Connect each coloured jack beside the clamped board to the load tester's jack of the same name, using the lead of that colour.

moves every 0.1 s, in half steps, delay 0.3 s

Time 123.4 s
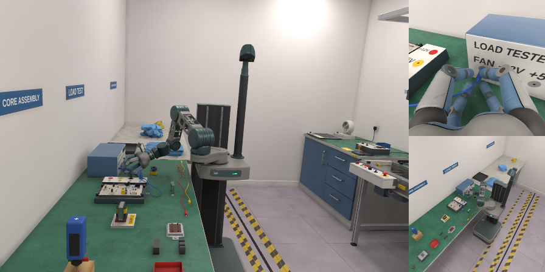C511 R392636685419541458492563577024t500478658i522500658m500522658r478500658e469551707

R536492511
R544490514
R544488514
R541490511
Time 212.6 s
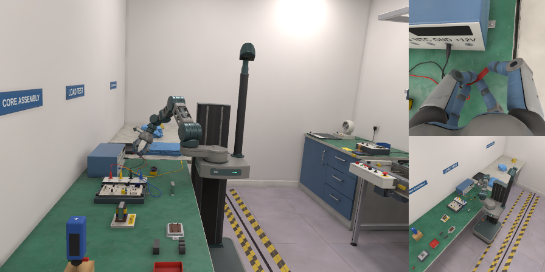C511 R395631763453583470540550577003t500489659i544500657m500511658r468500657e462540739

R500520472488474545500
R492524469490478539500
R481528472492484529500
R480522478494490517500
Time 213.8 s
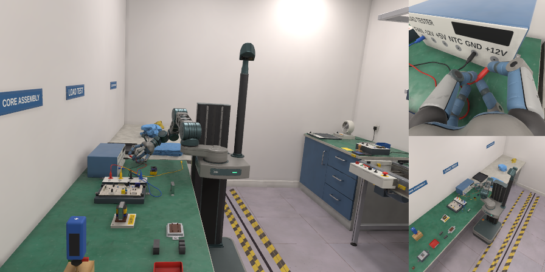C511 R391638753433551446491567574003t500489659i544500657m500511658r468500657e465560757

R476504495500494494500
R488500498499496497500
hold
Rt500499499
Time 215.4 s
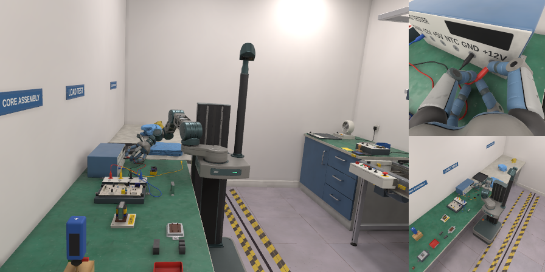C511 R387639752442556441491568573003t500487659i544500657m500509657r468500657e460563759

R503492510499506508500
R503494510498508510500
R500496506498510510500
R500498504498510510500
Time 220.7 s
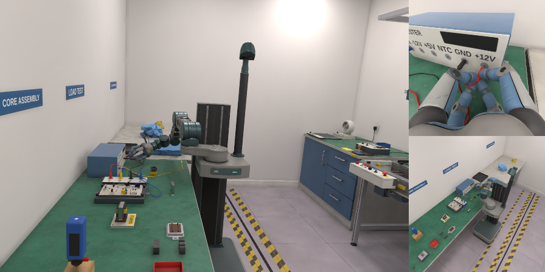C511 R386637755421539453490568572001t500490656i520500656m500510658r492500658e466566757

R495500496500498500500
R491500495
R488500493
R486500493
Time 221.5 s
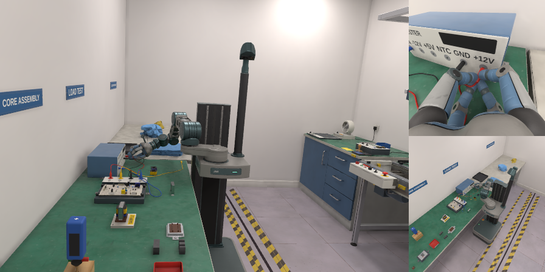C511 R384637755422539451489569572000t500490655i518500655m500510658r493500658e464566758

R476502485
R474504484
R472504483
hold
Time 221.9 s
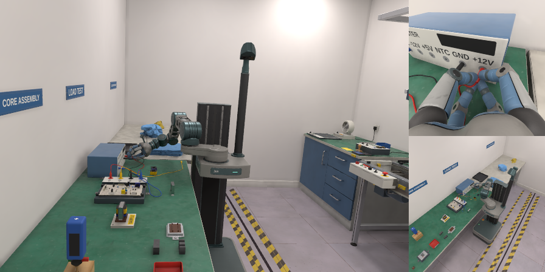C511 R383637755422539452490569572001t500490655i518500655m500510658r493500658e464566757

hold
R481502489
R490502492
R495500496
R498500499
R500500500
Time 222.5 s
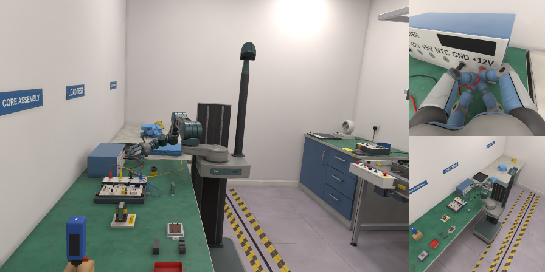C511 R383637755422539452490569572001t500490655i518500655m500510658r493500658e464566757

R501500498
R502500501
hold
hold
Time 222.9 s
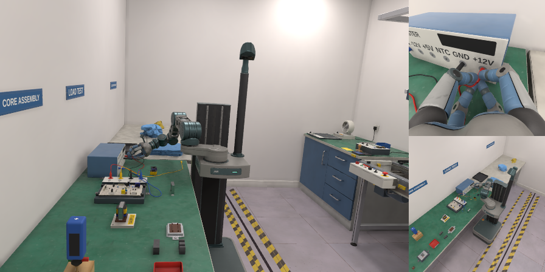C511 R383637755422539451489568572000t500491655i518500655m500510658r493500658e464566758

Rt500524483i464500474m500459464r541500463
R500500500t500511492i478500488m500477482r522500481
Rt500495500i496500500m500502497r496500496
R501500498t500489502i503500503m500511500r487500499
Rt500489502m500513501r485500501
Rt500492502i503500502r488500502
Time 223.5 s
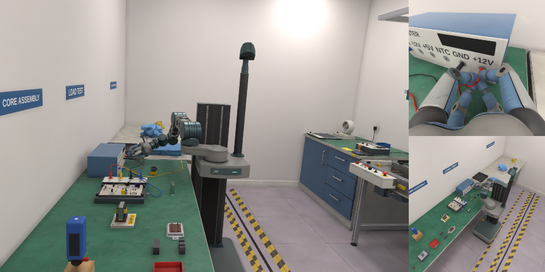C511 R383637755422539451489568572002t500489655i519500655m500510656r492500656e464566758

Rt500498501m500504501r495500501
hold
hold
Rm500499500
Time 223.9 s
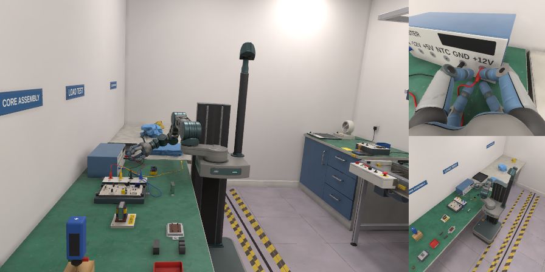C511 R383637755422539451489568572025t500478658i522500658m500522658r478500657e464566758

R506500502
R513498505
R524494509
R538490514i499500500
R547488517i499500499r500500501
R551488517r501500500
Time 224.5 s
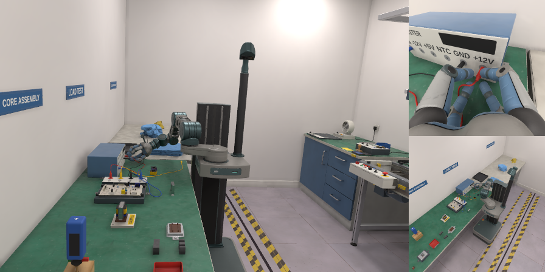C511 R385636756422539451489568572024t500478658i522500658m500521657r478500657e466566759

R551488517r501500500
R547490517e531482520
R534492512e522484516
R517496506e510490512
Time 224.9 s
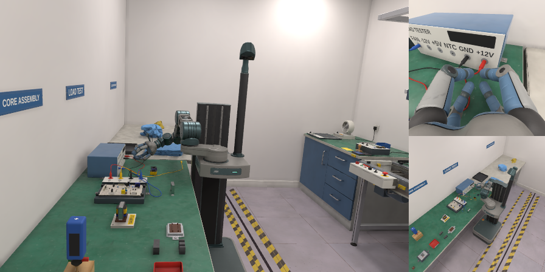C511 R395634759422539451489568572024t500478658i521500657m500521657r478500658e473563761

hold
hold
hold
R517488517500504487500
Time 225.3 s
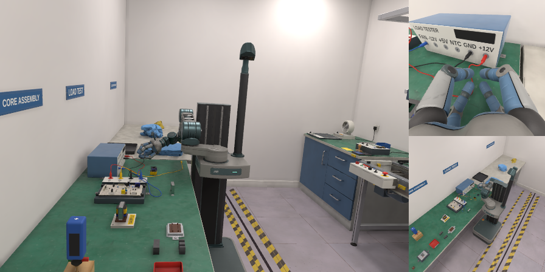C511 R401633761422539451489568572024t500478658i521500657m500521657r479500658e475560763

R536476537502510471500
R562470551503520446500
R584478550504530425500
R597484542506542415500
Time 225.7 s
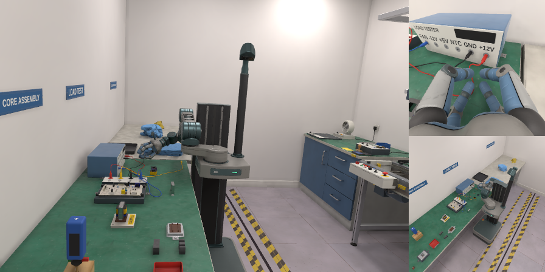C511 R403632763424544452495569572024t500478658i521500657m500521657r479500658e477554761

R605488532505550410500
R614494521505558412500
R621498513507562417500
R629502503507562428500
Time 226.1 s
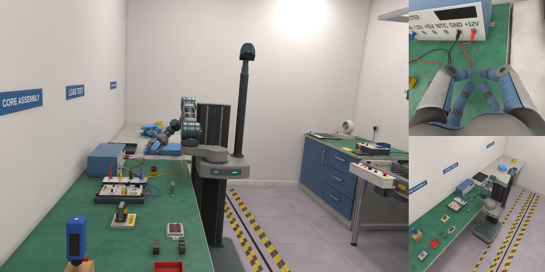C511 R421629773447579470545557569023t500478658i521500657m500521657r479500658e478533744

R633506498508558439500
R628512494505548451500
R613516488506536462500
R585520489505524474500
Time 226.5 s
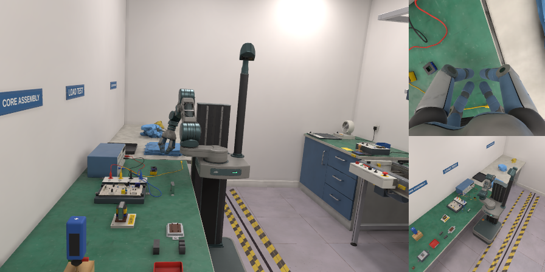C511 R448629776486598488590518539023t500479658i521500657m500521657r479500658e476524727

R557520491504514484500
R529514496501506492500
hold
R501502498
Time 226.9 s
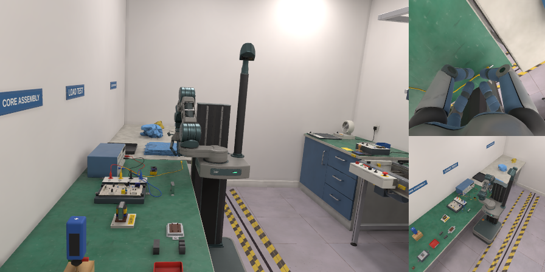C511 R469632774506599492599495516023t500479658i521500657m500521657r479500658e478523724

hold
hold
Rt500499500i508500499m500501500r491500500
hold
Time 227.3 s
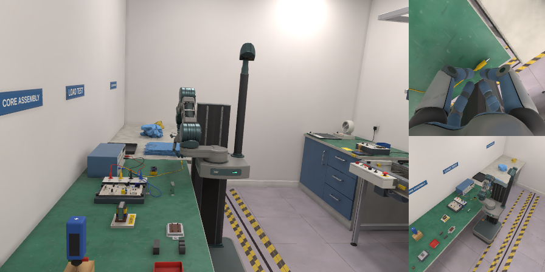C511 R471634774508599492599493515023t500479658i521500657m500521657r479500658e478523724

Ri509500500r491500500
Ri512500501r494500500
Ri513500501r497500500
Ri511500501
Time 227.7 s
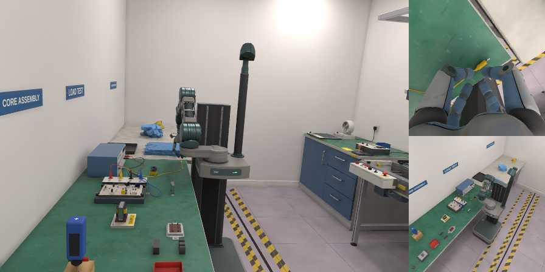C511 R471634774508599492599493515025t500478658i529500657m500522657r471500658e477523724

Ri507500500
hold
hold
R500518500
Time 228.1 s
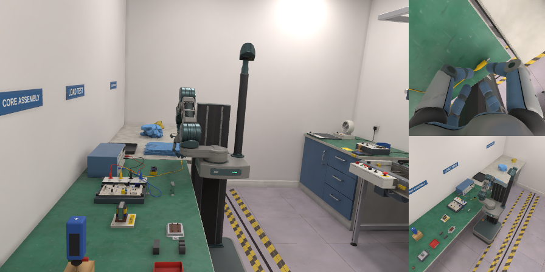C511 R471634774508599492599493515025t500478658i542500658m500522657r468500658e477523724

R503536499500498500500
R503542499
R503536499500498500500
R501528498
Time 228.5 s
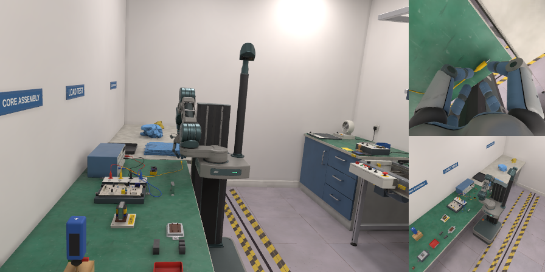C511 R472637774509599492599493515025t500478658i543500658m500522657r468500658e477525726

R500520500
R501512498
Ri499500500
hold
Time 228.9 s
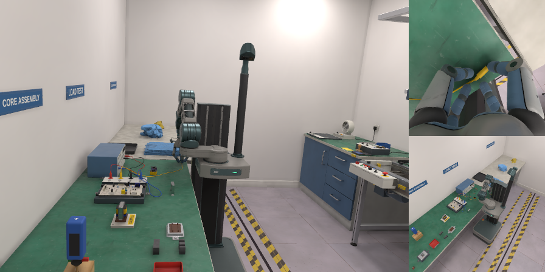C511 R472643774509599492598493516025t500478658i544500657m500522657r468500658e476527729

hold
hold
Rt500504501m500497500
hold
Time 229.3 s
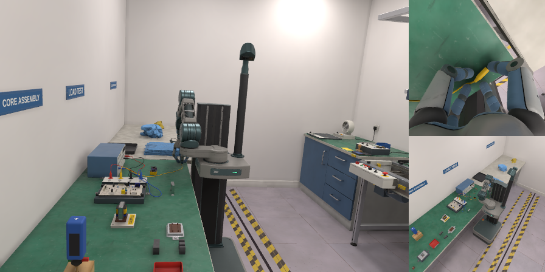C511 R472643774508599493598493516025t500478658i544500657m500522657r468500658e477528729

Rt500504501
Rt500504500m500497500
Rt500506499
Rt500506499m500497500
Rt500504499m500497500
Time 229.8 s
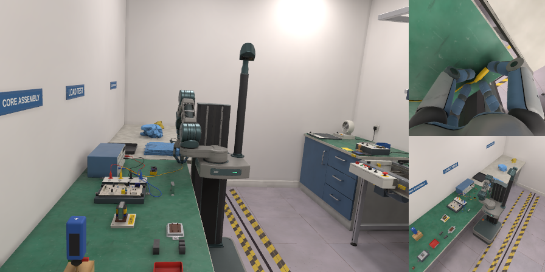C511 R472643774508599493598493516017t500482659i544500657m500519658r468500658e477527729

Rm500497500
Rt500502499m500497500
Rt500503498m500497499
Rt500504498m500496499
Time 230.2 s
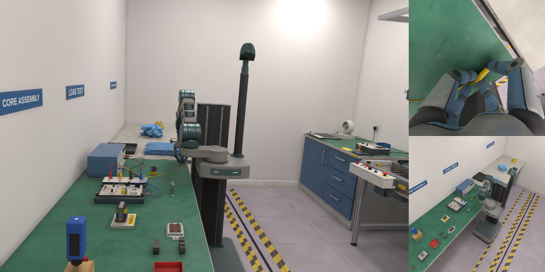C511 R472643774508599493598493516009t500487658i544500657m500515658r468500658e477527729

Rm500496499
hold
Rm500496499
Rm500495498
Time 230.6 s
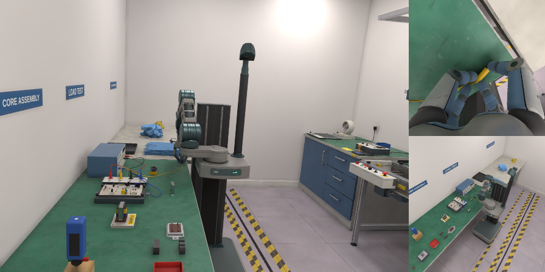C511 R472643774508599493598493516005t500489657i544500657m500513657r468500657e477527729

Rt500502499
Rm500494497
Rt500502500
Rm500494497
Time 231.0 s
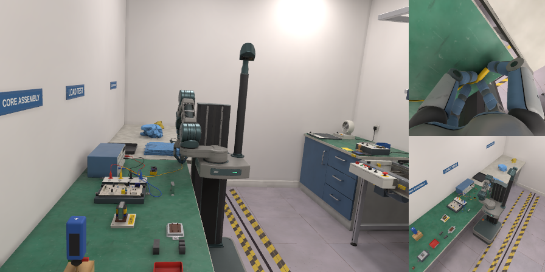C511 R472643774508599493598493516004t500489657i544500657m500512657r468500657e477527729

hold
hold
hold
hold
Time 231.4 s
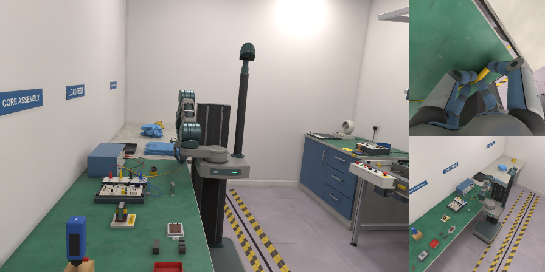C511 R472643774508599493598493516004t500488658i544500657m500511657r468500657e477527729

R500492500
R500478500
R499464502t500501499
R500460500t500501498m500494497
R500472500t500500499
Rt500502498m500494497
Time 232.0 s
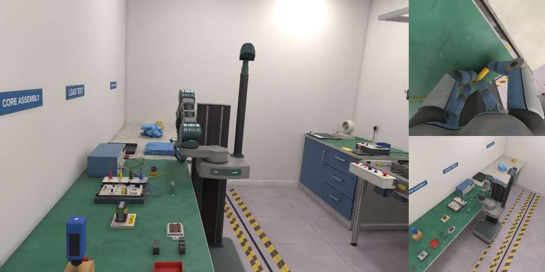C511 R472641774509599492598493516004t500488659i544500657m500511657r468500657e477526727

Rt500504497m500494497
Rt500506497m500494497
hold
hold
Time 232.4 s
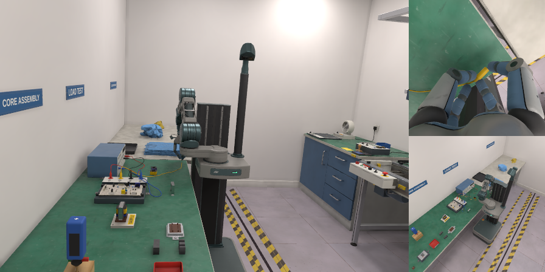C511 R472636774509599492598493516004t500486658i544500657m500509656r468500657e477524726

R499482491
R498458476
R497442445
R493440414
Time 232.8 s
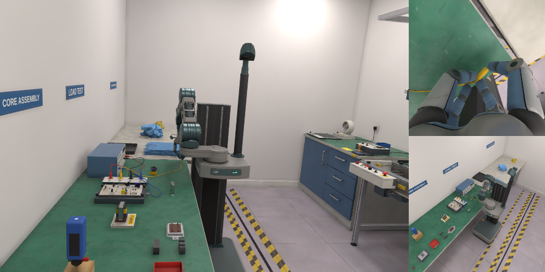C511 R472636774509599492598493516003t500487657i544500657m500509656r468500657e477524725

R493446391
R494452383
R495456379
R495458379
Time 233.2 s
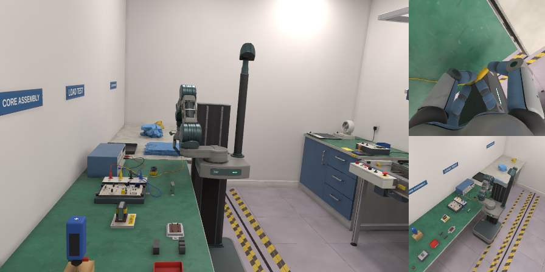C511 R471624761508599492598493516003t500487657i544500657m500509656r468500657e480516706

R496458377
R495458379
R491458380497496501500
R487458378497492503500
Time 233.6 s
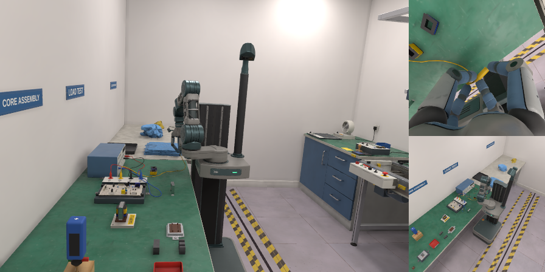C511 R470615736508599493598493516003t500487657i544500657m500509656r468500657e487510681

R482456380495486507500
R477454383495482509500
R467452388493476514500
R455450392491470518500
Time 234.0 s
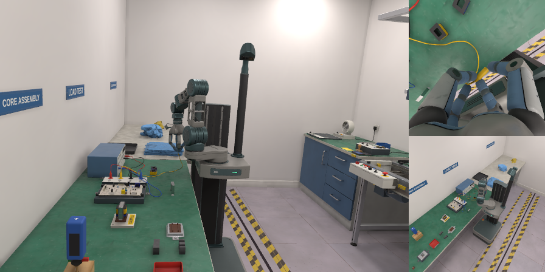C511 R468606711507599492598495520003t500487657i544500657m500509656r468500658e500510659

R440448401491462524500
R428450412489456530500
R412454427487450536500
R397460443487446542500
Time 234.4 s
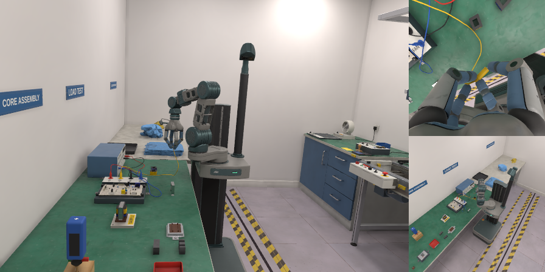C511 R460596688498599490592506538003t500487657i544500657m500509656r468500658e513512647

R387478476486446548500
R383500510484448554500
R390524545482454555500
R404546569484460556500
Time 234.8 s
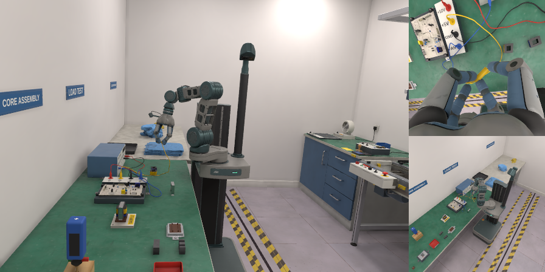C511 R441587673478595479568530566003t500487657i544500657m500509656r468500658e509510652

R425564583484466554500
R440576589486472548500
R450588590489480543500
R458596585491486537500
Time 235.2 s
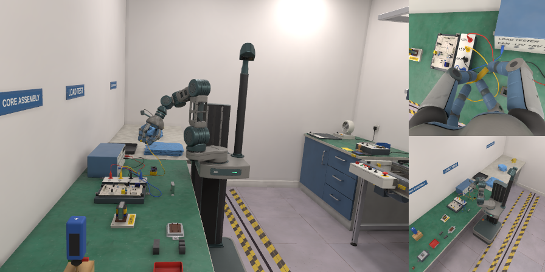C511 R420593682456580459529556578003t500487657i544500657m500509656r468500658e490510675

R465602579493490530500
R469606574494494521500
R465608562496496516500
R459602549498498512500
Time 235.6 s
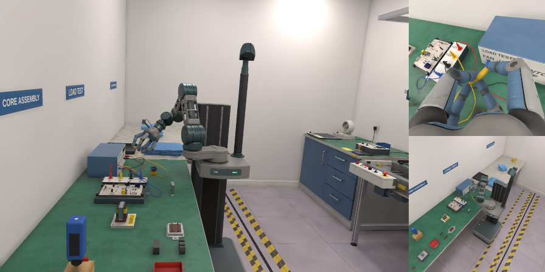C511 R409611699443561445500566575003t500487657i544500657m500509656r468500658e475523710

R458582534
R461558518
R474532507
R489514502
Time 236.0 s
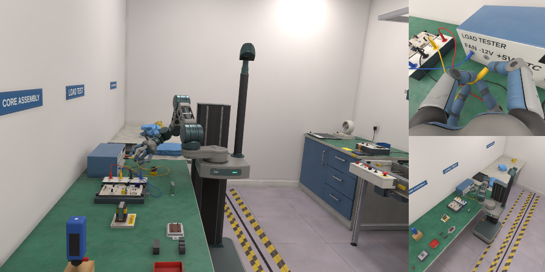C511 R402631710439554441491568572003t500487657i544500657m500509656r468500658e466542730

R497504501
hold
hold
R484508498500496496500
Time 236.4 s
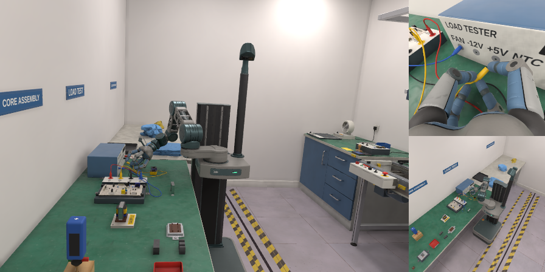C511 R397637712439554442491568573003t500487657i544500657m500509656r468500658e463546732

R468516495500494494500
R466516494500494494500
R478508496
R489500500
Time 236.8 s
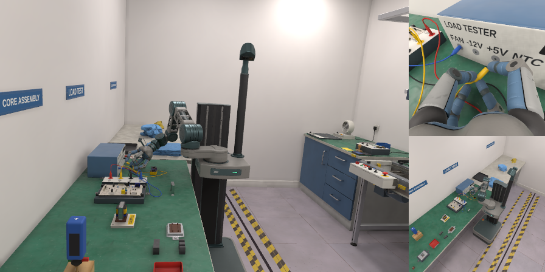C511 R395638711441555441491568573003t500487657i544500657m500509656r468500658e460547732

hold
Rt500502500m500495497
Rt500503500
Rt500504500
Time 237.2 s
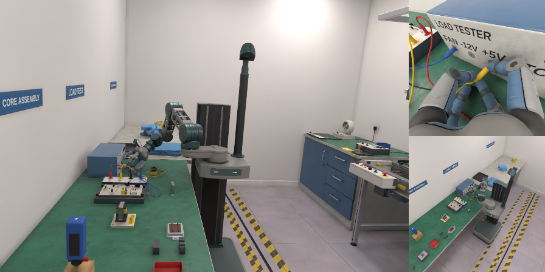C511 R391640711443556440491568572003t500487657i543500657m500509656r468500658e458549732

R500500500t500505499m500495498
R502498501t500506498
R504498501t500507496i499500500
R502498501
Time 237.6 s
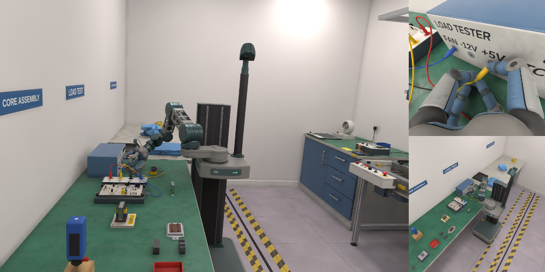C511 R391640711443556440491568572003t500487659i543500657m500509656r467500658e458549732

R497498501t500500499
R493496502t500498499
R494494504499502502500t500498499
R497494508500506506500t500501498m500495498
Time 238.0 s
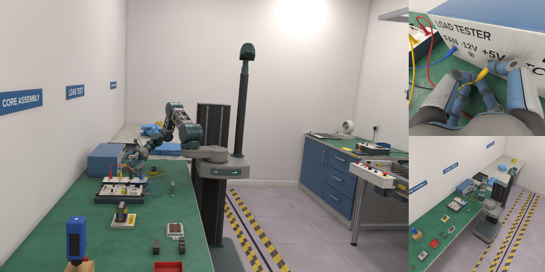C511 R392640711443556440491568572003t500489658i543500657m500511657r468500658e458548732

R501492509499508508500t500504498i501500501
R501492509498510510500t500506499m500496498
R500494506498510510500
R499498504500510513500
